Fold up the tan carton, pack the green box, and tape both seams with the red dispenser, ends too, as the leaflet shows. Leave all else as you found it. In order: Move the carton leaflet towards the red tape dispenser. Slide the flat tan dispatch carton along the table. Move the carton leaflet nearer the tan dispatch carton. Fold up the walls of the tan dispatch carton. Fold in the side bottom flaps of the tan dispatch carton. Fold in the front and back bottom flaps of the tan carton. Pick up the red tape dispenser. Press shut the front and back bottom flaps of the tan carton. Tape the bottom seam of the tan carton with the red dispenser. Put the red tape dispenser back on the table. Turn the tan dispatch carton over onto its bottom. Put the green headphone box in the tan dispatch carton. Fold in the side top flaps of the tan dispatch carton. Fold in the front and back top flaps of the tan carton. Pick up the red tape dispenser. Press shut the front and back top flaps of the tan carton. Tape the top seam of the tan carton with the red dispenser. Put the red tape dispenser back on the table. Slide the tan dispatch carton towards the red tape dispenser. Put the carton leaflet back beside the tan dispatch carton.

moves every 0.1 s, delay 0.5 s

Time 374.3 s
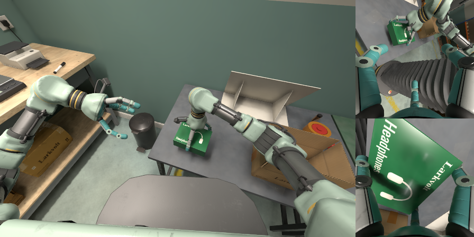C550 R526647350500600500540500592142t500402639i565539647m435539646e582598308 L461596333587550499550413499122t500569647i560465647m440465647e380596277 E503550

R529470492
R541458490e540473497
R542456488
R542456488499499500500
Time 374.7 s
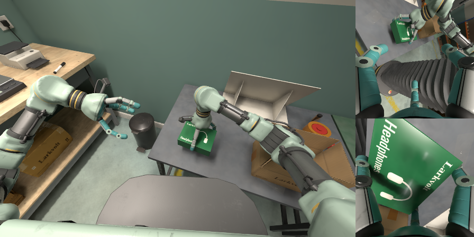C550 R530646350500600500540500592142t500402639i565539647m435539646e585597307 L460596333587550499550413499122t500569647i560465647m440465647e380596277 E503550

R541455488
R541456488
R541456488e535468488
R542457488
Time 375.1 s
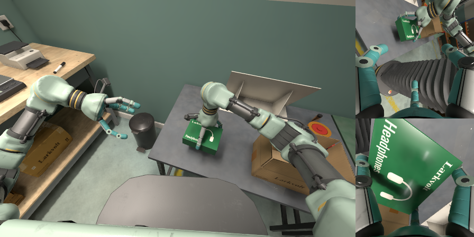C550 R537638348500600501540499592142t500402639i565539647m435539646e594591307 L461596333587550499550413499122t500569647i560465647m440465647e380596277 E503550

R543459488
R545464488499499500500
R546469487
R549477486e530486472
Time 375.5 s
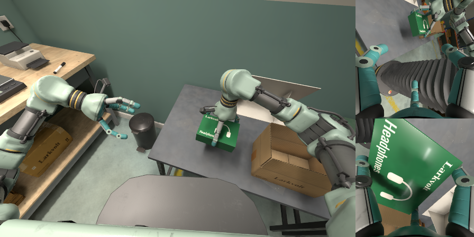C550 R551624345500600500539500592142t500402639i565539647m435539646e607579305 L460596333587550499550413499122t500569647i560465647m440465647e380596277 E503550

R551484485e529495468
R554491484500499500500
R556496484
R557498484
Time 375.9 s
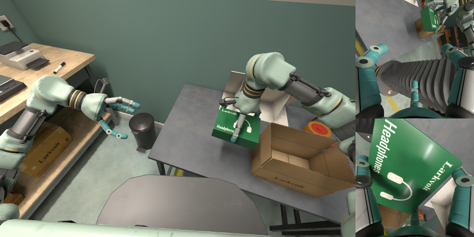C550 R566610341500600500539500592142t500402639i565539647m435539646e620568298 L460596333587550499550413499122t500569647i560465647m440465647e380596277 E503550

R557500484
R557500484
R557500484500499500500e516502466
R557500484
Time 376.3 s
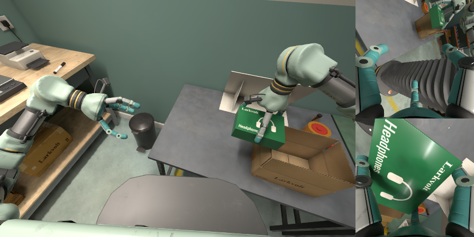C550 R583604336500600500538500593142t500402639i565539647m435539646e630565287 L460596333587550499550413499122t500569647i560465647m440465647e380596277 E503550

R557500484
R557499484
R554499485499499499500
R538498489
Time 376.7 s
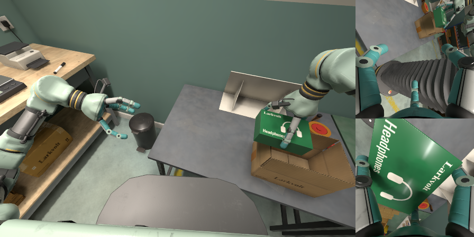C550 R603604331500600500537500593142t500402639i565539647m435539646e639564273 L460596333587550499550413499122t500569647i560465647m440465647e380596277 E503550

hold
hold
R499498499
hold
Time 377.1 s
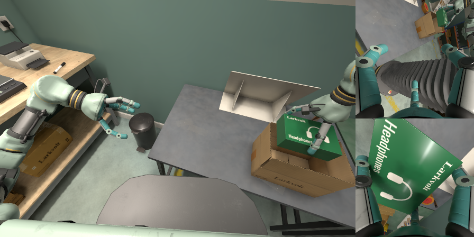C550 R623605326499600500536500593142t500402639i565539647m435539646e644563261 L460596333586550499550414499122t500569647i560465647m440465647e379596277 E503550

R499500498
R498510495500501500500
R496522493
R496533493
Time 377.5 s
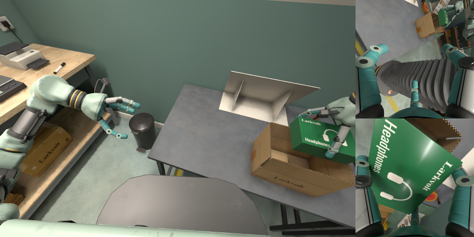C550 R633605324500600500535501594142t500402639i565539647m435539646e645562257 L460596333586550499550414499122t500569647i560465647m440465647e379596277 E503550

R497538496
R499540498e497520497
R499541499
R499546499
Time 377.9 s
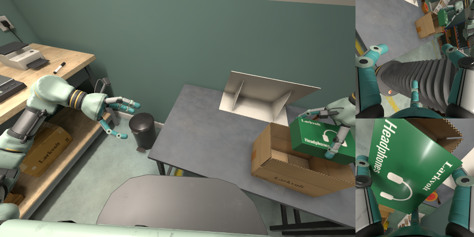C550 R633606324500600500536500593142t500402639i565539647m435539646e646562256 L460596333586550499550414499122t500569647i560465647m440465647e379596277 E503550

R499553499
R499558498
R499558498
R499553498
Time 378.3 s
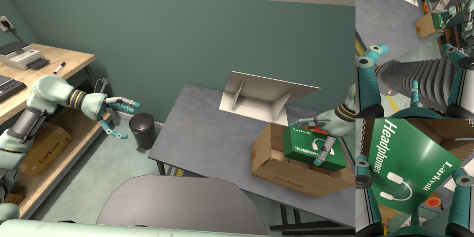C550 R632619322500600499536501593142t500402639i565539647m435539646e645567254 L460596333586550499550414499122t500569647i560465647m440465647e379596277 E503550

R499547499
R500536499
R499526499
R499514499
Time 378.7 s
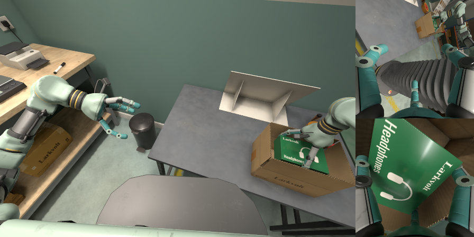C550 R632638322500600499536501593142t500402639i565539647m435539646e644575253 L460596333586550499550414499122t500569647i560465647m440465647e379596277 E503550

hold
hold
hold
hold
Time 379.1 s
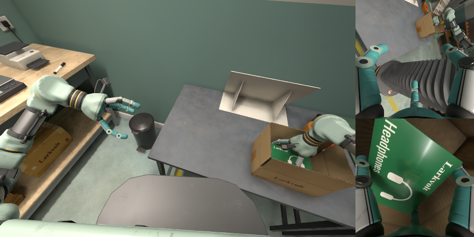C550 R632656322500600499536501593142t500402639i565539647m435539646e640584254 L460596333586550499550414499122t500569647i560465647m440465647e379596277 E503550

Rt500489491i502501501m498501501
Rt500486487i500500501m500500501
Rt500486487i499500502m500500502
Ri501501501m499501501
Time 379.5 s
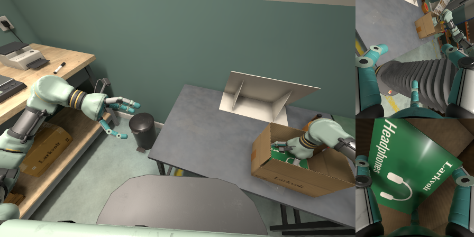C550 R632660322500600499536501593142t500402639i565539647m435539646e640586254 L460596333586550499550414499122t500569647i560465647m440465647e380596277 E503550

R500499498501500500500i504502499m496503499
Rt500499501i506503498m494504498
Rt500500502
Rm497501499
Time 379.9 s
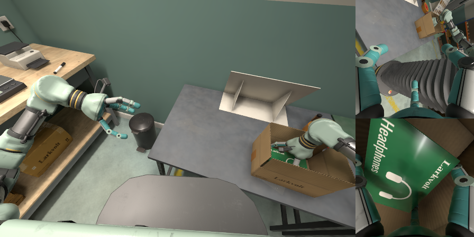C550 R632660322500600499536501593142t500392630i566540647m434539647e640586254 L460596333586550499550414499122t500569647i560465647m440465647e380596277 E503550

hold
hold
hold
R499498500
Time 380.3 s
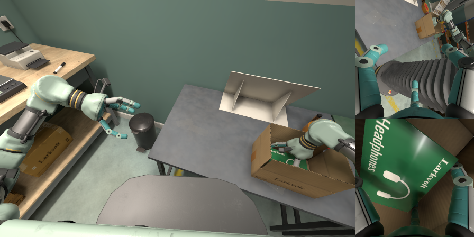C550 R632660322500600500536500593142t500388628i570542647m430542646e640586253 L460596333586550499550414499122t500569647i560465647m440465647e380596277 E503550

R498498500
hold
Ri501500500m499500500
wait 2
R499478500i501499500
R499456500
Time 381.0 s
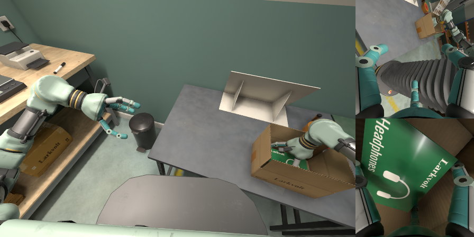C550 R632660322500600500536500593142t500389629i571543646m428542646e640586254 L460596333586550499550414499122t500569647i560465647m440465647e380596277 E503550

R500438500
R500436498
R500436498
R500436499
R500436499
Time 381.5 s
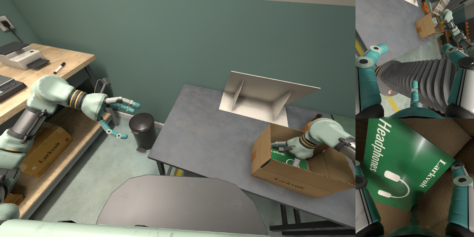C550 R631657323500600500536500593142t500389629i573542646m427543646e640586254 L460596333586550499550414499122t500569647i560465647m440465647e380596277 E503550

R500436499
R499437499
R499437499
R499437499
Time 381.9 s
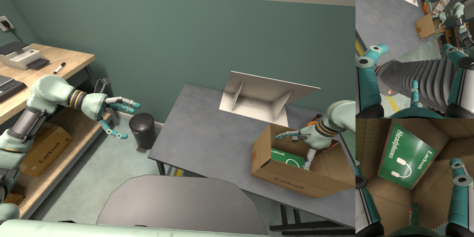C550 R632635323500600500536500593142t500389629i573542646m427543646e644574253 L460596333586550499550413499122t500569647i560465647m440465647e380596277 E503550

R500439499
R500457499
R500478499
hold
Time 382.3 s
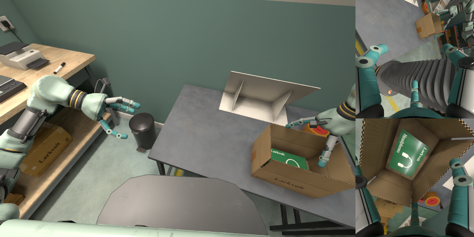C550 R632613323500600500536500593142t500389629i573542646m427543646e646565254 L460596333586550499550414499122t500569647i560465647m440465647e380596277 E503550

hold
hold
hold
hold
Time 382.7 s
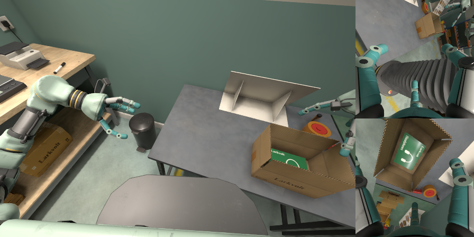C550 R632594323500600500536500593142t500389629i573542646m427543646e646558257 L460596333586550499550413499122t500569647i560465647m440465647e380596277 E503550

hold
R498499498
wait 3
Lt500504500i492505500m497498500
Li485509502
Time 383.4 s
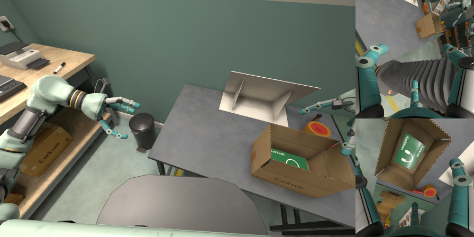C550 R632594323500600500536500593142t500389629i573542646m427543646e646557257 L460596333586550499550414499122t500569647i560465647m440465647e380596277 E503550

Lt500503500i485509501
Li487508501
Li488507501
Li489506501
Li489506500
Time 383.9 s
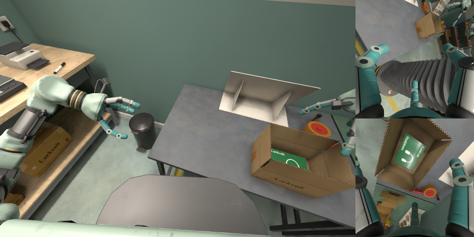C550 R632594322500600500536500593142t500389629i573542646m427543646e646557257 L460596333586550499550414499122t500571647i556468647m439464647e380596277 E503550

Li489506500
Li489506499
Li489506499
Lt500501500i489506499
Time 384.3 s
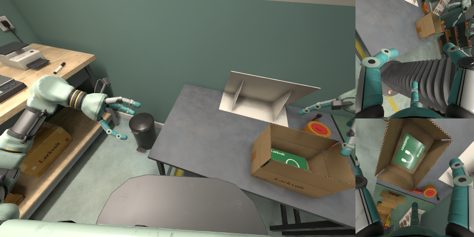C550 R632594322500600500536500593142t500389629i573542646m427543646e646557257 L460596333586550499550414499112t500573646i540477648m437463647e380596277 E503550

Li491505499
Lt500501500
Lt500501500i497502499
Lt500501500
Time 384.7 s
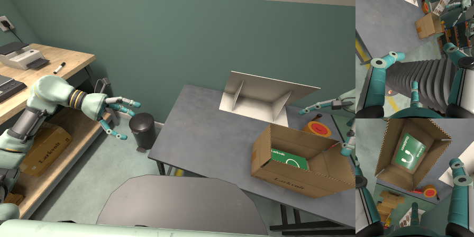C550 R632594322500600500536500593142t500389629i573542646m427543646e646557257 L460596333586550499550414499102t500573646i527484648m437463647e380596277 E503550

L499499499t500501500
L498499499t500501500
hold
hold
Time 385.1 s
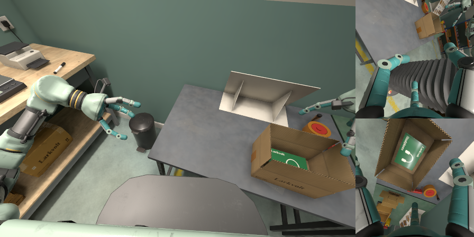C550 R632594322500600500536500593142t500389629i573542646m427543646e646557257 L460596333586550499550414499095t500575646i517490647m437463647e380596277 E503550

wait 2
B501499494
B504497483
B507494469
B510491456
B512488445
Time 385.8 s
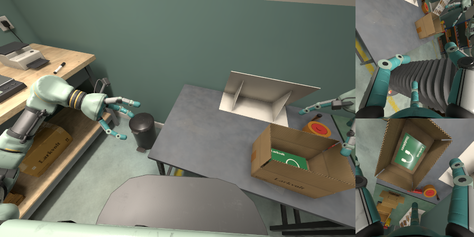C550 R632594322500600500536500593142t500389629i573542646m427543646e646557257 L460596333586550499550414499096t500576646i517490647m437463647e379596277 E503550

B514486436
B515485429
B516484423
B517483419
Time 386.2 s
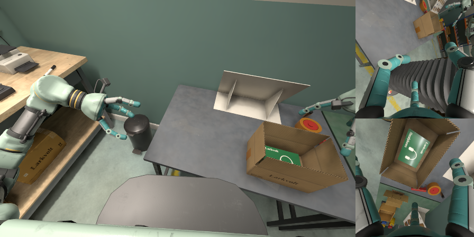C550 R632594323500600500536500593142t500389629i573542646m427543646e646557259 L460596334587550499550413499096t500576646i517490647m437463647e379596275 E503550

B517483418
B517483419
B516484422
B516485428
